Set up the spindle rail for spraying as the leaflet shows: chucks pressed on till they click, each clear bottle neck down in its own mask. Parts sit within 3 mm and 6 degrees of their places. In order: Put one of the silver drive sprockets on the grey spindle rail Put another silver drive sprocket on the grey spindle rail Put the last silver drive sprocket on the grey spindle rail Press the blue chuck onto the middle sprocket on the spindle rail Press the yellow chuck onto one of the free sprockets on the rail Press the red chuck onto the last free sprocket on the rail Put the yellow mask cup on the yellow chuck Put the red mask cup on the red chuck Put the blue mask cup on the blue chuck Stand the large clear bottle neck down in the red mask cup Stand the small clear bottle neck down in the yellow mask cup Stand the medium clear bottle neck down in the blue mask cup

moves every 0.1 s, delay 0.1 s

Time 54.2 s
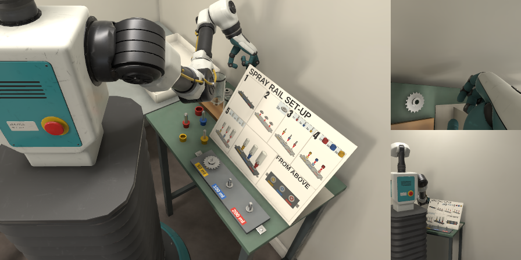C547 R544670486485595473599513492017t516524607i517570607m506543574r490540566l478539560e501640427

R505514500
R502524499
R500531499500500500500
R499532499
R499531500
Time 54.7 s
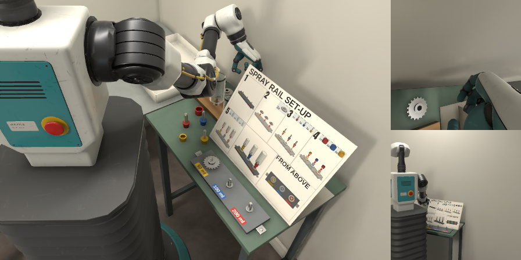C547 R547678487482595475598513482017t516524607i517570607m506543574r490540566l478539560e501638429

R499531499
R499531499
R499531499
R499532499
R499530499
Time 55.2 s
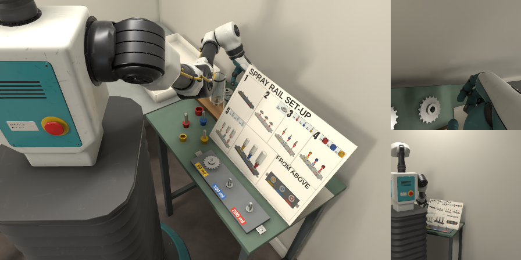C547 R547694487482595475598514482017t516524607i517570607m506543574r490540566l478539560e499639429

R498528499
R498524499
R498515499
hold
hold
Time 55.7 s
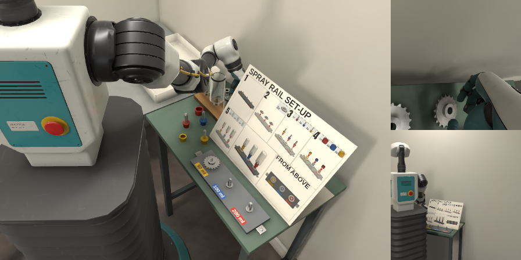C547 R547707487482595475598514482017t516524607i517570607m506543574r490540566l478539560e496637433

hold
hold
hold
R500497498
hold
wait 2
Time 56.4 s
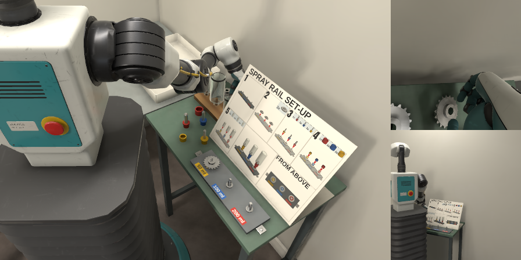C547 R547707487482595475598513483017t516524607i517570607m506543574r490540566l478539560e496637432

R499504498
R499510497
R499512497
R499509498
R499504499
hold
